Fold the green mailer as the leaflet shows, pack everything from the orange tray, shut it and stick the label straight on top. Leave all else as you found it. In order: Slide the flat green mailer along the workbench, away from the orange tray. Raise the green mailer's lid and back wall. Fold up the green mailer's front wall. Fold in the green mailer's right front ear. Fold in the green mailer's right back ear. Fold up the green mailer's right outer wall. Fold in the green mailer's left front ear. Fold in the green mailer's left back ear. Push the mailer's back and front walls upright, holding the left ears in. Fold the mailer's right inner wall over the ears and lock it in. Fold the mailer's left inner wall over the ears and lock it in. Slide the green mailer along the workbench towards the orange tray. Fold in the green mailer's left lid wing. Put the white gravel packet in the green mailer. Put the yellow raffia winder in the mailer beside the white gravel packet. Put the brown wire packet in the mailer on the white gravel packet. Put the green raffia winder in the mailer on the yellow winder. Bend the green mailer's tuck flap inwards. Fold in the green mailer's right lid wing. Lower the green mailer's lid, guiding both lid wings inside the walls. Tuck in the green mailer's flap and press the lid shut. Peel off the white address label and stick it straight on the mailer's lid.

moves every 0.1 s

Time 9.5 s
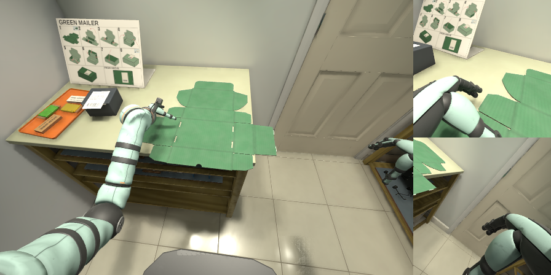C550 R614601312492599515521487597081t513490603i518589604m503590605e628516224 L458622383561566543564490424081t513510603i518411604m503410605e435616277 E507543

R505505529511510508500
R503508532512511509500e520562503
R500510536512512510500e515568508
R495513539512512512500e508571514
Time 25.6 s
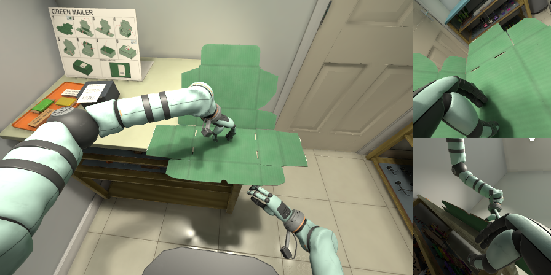C552 R535641301437553557463415538020t513523604i518555605m503556605e568624199 L513622344487599494407486466035t513485604i518437605m503437605e430568310 E507543

R488497519502500498500e514503520 L499507498
R495496507e507501509 L499507498i500499500
Re503501503 L499507498
hold
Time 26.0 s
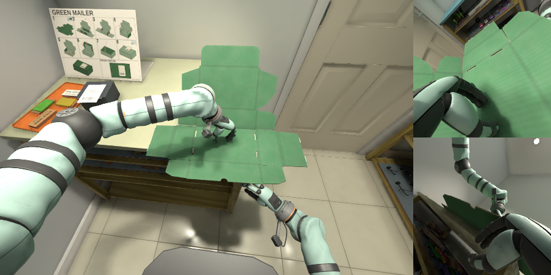C552 R532641307438553558462415536020t513523604i518555605m503555605e572625204 L513624344486599495407485468034t513485604i517439605m503437605e431570310 E507543

hold
Li501497501
hold
R500492498e508498498 L498506499i501496501m501499501
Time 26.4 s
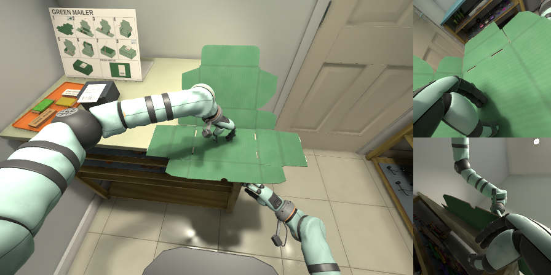C552 R532640306438552558462415536020t513523604i518555605m503555605e572624204 L513623344487599495407486468034t513485604i517439605m503438605e431570310 E507543

R500481493499499499500e515495493 L498508499
R499477492498498497500m500501500e520494493 L498509498i501495501
R500478495496498495500e527494500
R500481498494497494500 Li501494502m500498502
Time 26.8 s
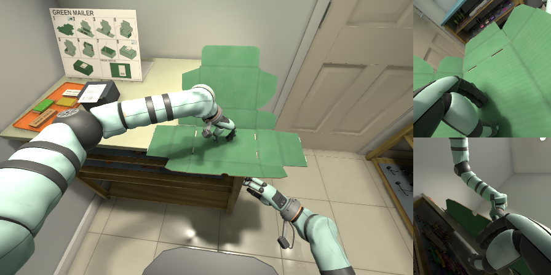C552 R532632304440559554456419539019t513523604i518555605m503554605e581622202 L513624345487599495406486467033t513485604i518440605m504438605e431570310 E507543

R500481500494497493500 Li501493502m500497502
R500481501494497493500m500503500
R501482503494497493500m500504500 Li501491501
R501482506494497492500 Lm500496501
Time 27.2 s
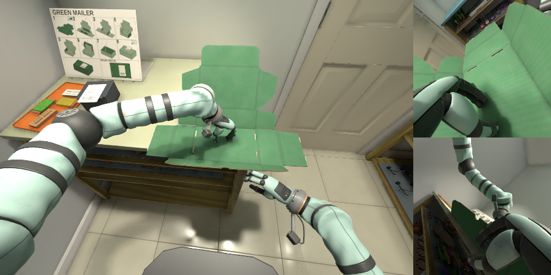C552 R532625305445570545446428544019t513523604i518555605m504554605e595618208 L513624345487599495406486467033t513485604i518439605m504438605e431570311 E507543

R500482507493497492500 Li501491501
R501484508493497493500m499504501 Li501491501
R501486510494497492500 Li501490501
R501487512494497492500 Lm500496501
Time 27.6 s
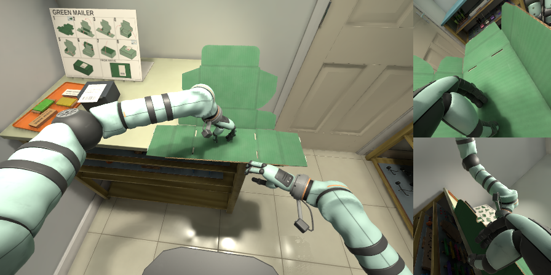C552 R533618308452580536436440547020t513523604i518555605m504555605e603614220 L513624345487599495406486467034t513485604i518439605m504438605e431570311 E507543

R501488512494498492500 Li501489501
R501489512494498492500 Lm499496502
R502490513494497492500m499504501
R502492514494497492500 Li501488501
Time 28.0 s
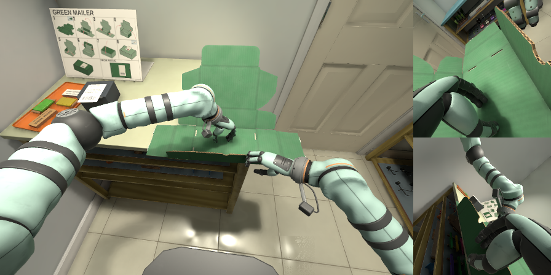C552 R533614313461588527427452549020t513523604i518555605m503556605e608610233 L513624345487599495406486467034t513485604i517439605m503437605e431570311 E507543

R501492515494498492500e504488532 Lm500496502
R501494517494498492500m500504501e502488532 Lm500495502
R501495522494499493500e500487534 Li502487501
R502499525496500495500
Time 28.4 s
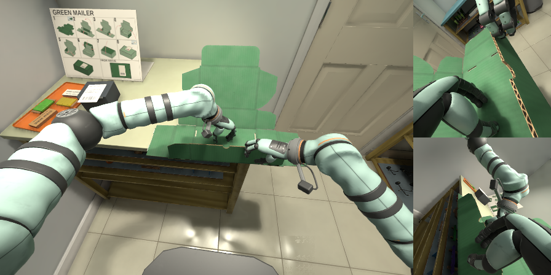C552 R534612321470594519421465551020t513523604i518555605m504556605e610604248 L513624345487599495406486467034t513485604i518438605m503437605e431570311 E507543

R502504525498500497500
R502507521m499503501
R502509518m499503502 Li502487501
R501505507501500501500m499502502 Li502486501
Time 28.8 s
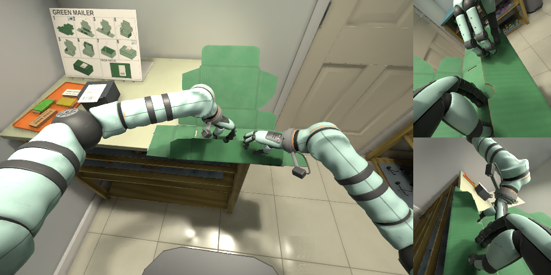C552 R535615329471594518421466551020t513523604i518555605m504556605e607603254 L513624345487599495406486467035t513485604i518438605m504437605e431570311 E507543

R500495491502499503500
R500492478503497505500
R499494471505496507500m500502501
R498501468505496509500m500501500e500515463 Li502485501
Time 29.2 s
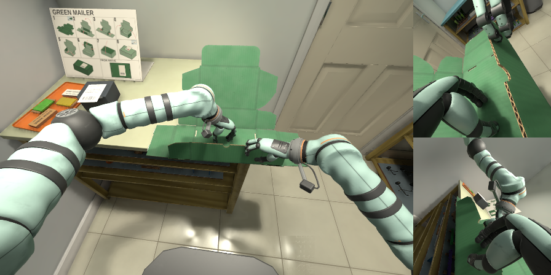C552 R534613319463590522422457545021t513523604i518555605m503558607e610605246 L513624345487599495406486468035t513485604i518438605m504437605e431570310 E507543

R498509468505495510500
R499515471505495511500m500499499
R499520477505496511500 Li502485501m499496502
R499517485504497508500m500498499
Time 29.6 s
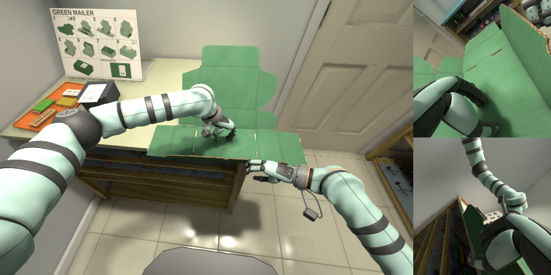C551 R533620307448581526428441536021t513523604i518555605m503557606e607612228 L513623345487599495406486468035t513485604i518438605m504436605e431570311 E507543

R500507493
hold
hold
Li502484501
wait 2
R501500500 Lm499497502
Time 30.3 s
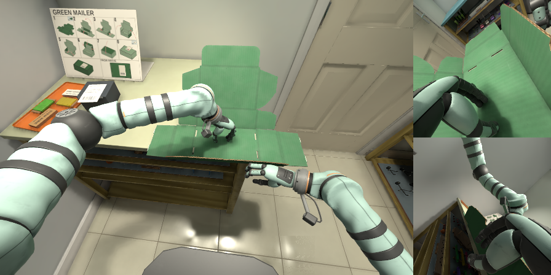C551 R533621306446580526428440535020t513523604i518555605m503556605e606613225 L513623345487599495406486468035t513485604i518438606m503436606e431570311 E507543

hold
Li502483499m499497501
R501499501500499500500
Lm499497501
R509500501500499501500
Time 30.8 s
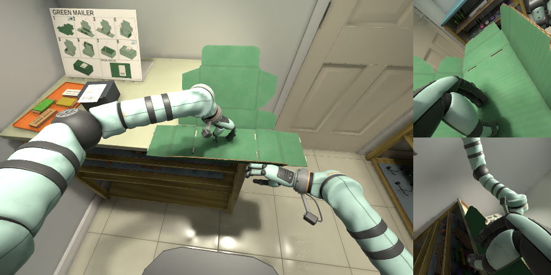C552 R534621307446580526428440534020t513523604i518555605m503556605e606612226 L513623345487599495406486468035t513485604i518437605m503437605e431570311 E507543

R525500502501498502500 L499509499
R537500502501496503500
R540500503501496504500e509493495 L499509499
R540500503502496504500e506494497 Li501486500
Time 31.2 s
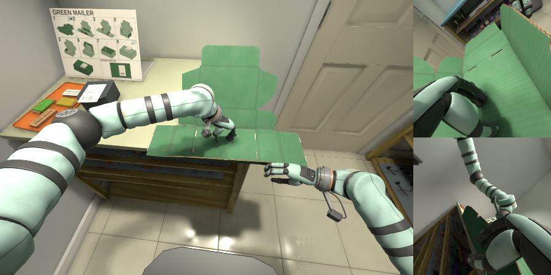C551 R547621307441577524429436530020t513523604i518555605m503556605e610609223 L513623345487599495406486468037t513485604i518434605m503437606e431570311 E507543

R539499503502496504500e508493500 Li501488500
R531499509501496503500e507494509 Lm500497501
R518500521 Li501489501
R505499532500497500500 Li501490501
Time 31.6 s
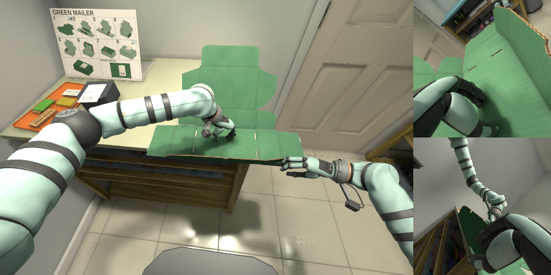C551 R561621314436574522431432525020t513523604i518555605m503556605e613607228 L513623345487599495406486468037t513485604i518434605m503436606e430570311 E507543

R496498538500495499500 L498509499i500491501
R486496537499494499500m501500500
R475493529499493499500 Li500492500
R468493522500493499500 Lm500498500
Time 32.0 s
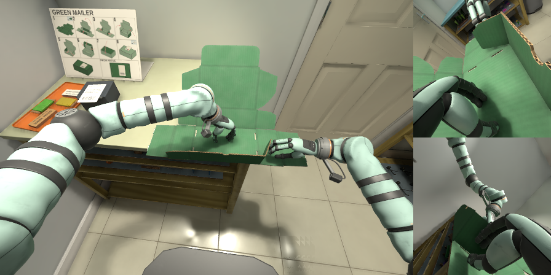C552 R552619328435574515428433517020t513523604i518555605m504555605e609605247 L513623344488599495406486468037t513485604i518434606m503436606e430570310 E507543

R465494518501493500500 Li500493500
R465496508500493500500 Li500493501
R467500495500494500500 Li500494501
R473503485500494500500m499500500
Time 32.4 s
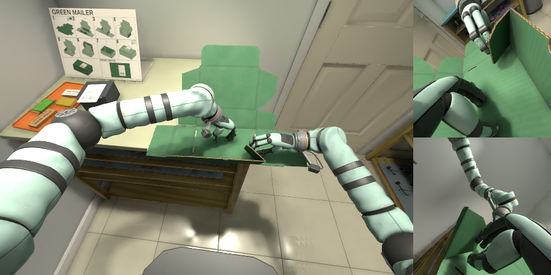C552 R539618329433574509427433510020t513523604i518554605m504556605e602606256 L513623344488599495406487468037t513485604i518434605m503436605e430570310 E507543

R480506480500494500500i500502501 Li500495501m501499500
R496503491500498500500
R517496513500505500500 Li500496501
R535492522498509499500
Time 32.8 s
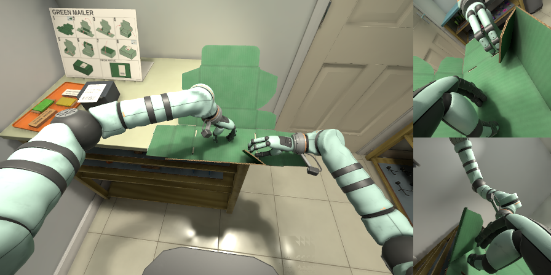C552 R540619329434574509426433511021t513523604i518556606m503556605e602607255 L513623344488599495406487468037t513485604i518434605m504435605e430570310 E507543

R545492513494511499500 Li500497501m500501500
R545495512492512499500i500499500
R539499523491512499500 Li500497501m499501500
R533501534491512499500 Li500497501
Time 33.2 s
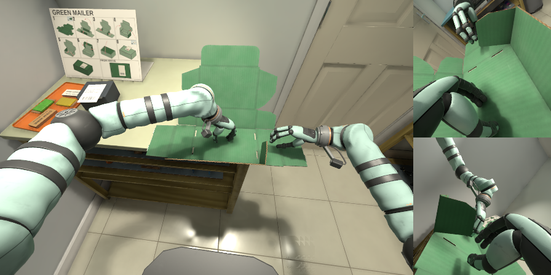C552 R559617338436576511429437532020t513523604i518556606m503556605e608601255 L513623344488599495406487468036t513485604i518435606m504436605e430570310 E507543

R530501539491512498500
R527501541491512498500 Li500498501
R522502543491513498500
R515503544492511498500
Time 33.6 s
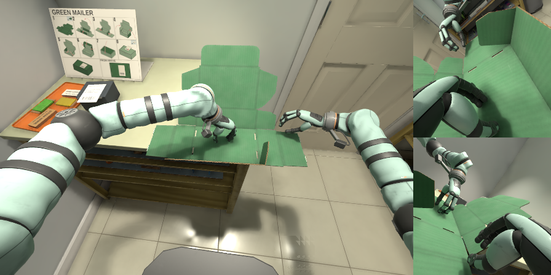C552 R569619354439579511435443550020t513523604i518556606m503556605e605593268 L513623344488599495406487468036t513485604i518436606m503436605e430570310 E507543

R507503545495508498500
R496503540497506498500 Li500498500
R480502522
R473500501
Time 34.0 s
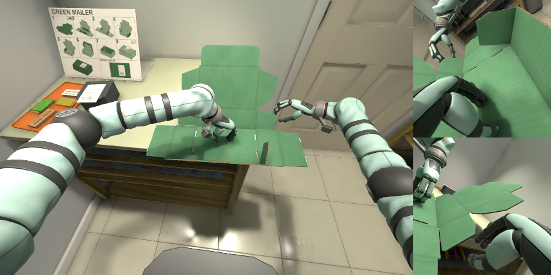C552 R567620369441580511439447559020t513523604i518556606m503556605e594585283 L513623344488599494406487468036t513485604i518436605m503436605e430570310 E507543

R483499478500500499500e520523471 Li500499501
R492498461500498501500e529523460
R490497457500494502500
R483495464502491503500i500499499
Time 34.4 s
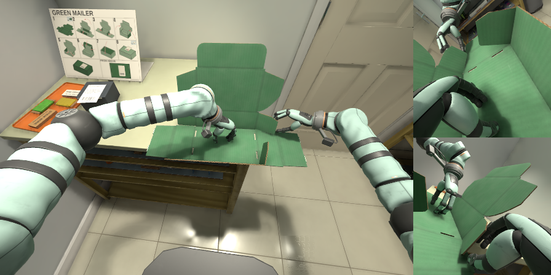C552 R561619354440580509437446555020t513523604i517556606m503556605e604594268 L513623344487599495406486468036t513485604i518436606m503436605e430570310 E507543

R473492477505490503500 Li500499500
R466490489507490502500
R463491496508490502500
R463494502508490502500i501502500 Li500500501
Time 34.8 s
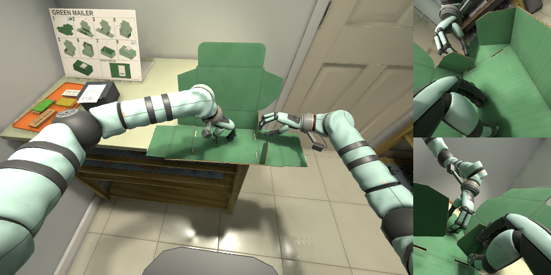C552 R549616349437577508432439541019t513523604i517554605m503555605e602598266 L513624344488599495406486468036t513485604i518436605m503436605e430570310 E507543

R467501511508491501500
R473508519508492500500 Li500501501
R480512523507493500500 Lm501501500
R491508515504496500500i500500501m501501501
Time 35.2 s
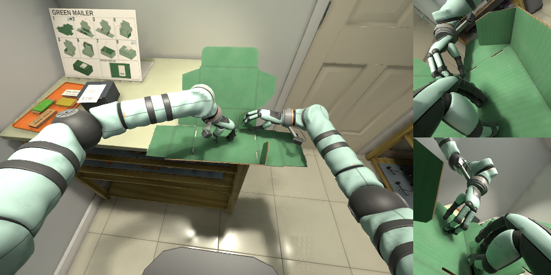C552 R537620357434575509429434524020t513523604i518556605m503555605e589596278 L513624344488599495406487468036t513485604i518436605m503437605e430570310 E507543

R509495491497503499500m501502501
R527485474492508499500 Li500501501
R538486479495506500500m500501500
R538491492 Lm499500500
